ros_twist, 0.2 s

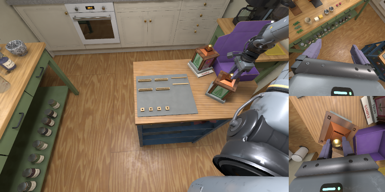R 76 -775 204, 0 0 -100, 58 -81 -1, 34. L 429 400 488, 64 -4 -77, -8 -100 -2, 94. Base. Head -54 59. Camera 200 -55 803, 30 -42 -86, -81 -59 0

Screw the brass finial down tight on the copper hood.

right_twist: {linear: {x: 0.001, y: 0.000, z: 0.002}, angular: {x: 0.00, y: 0.00, z: 0.02}}
right_gripper: {position: 0.019}
left_twist: {linear: {x: 0.000, y: 0.000, z: 0.000}, angular: {x: 0.00, y: 0.00, z: 0.00}}
left_gripper: {position: 0.094}
cmd_vel: {linear: {x: 0.000, y: 0.000}, angular: {z: 0.00}}
head: {pan: 0.00, tilt: 0.00}
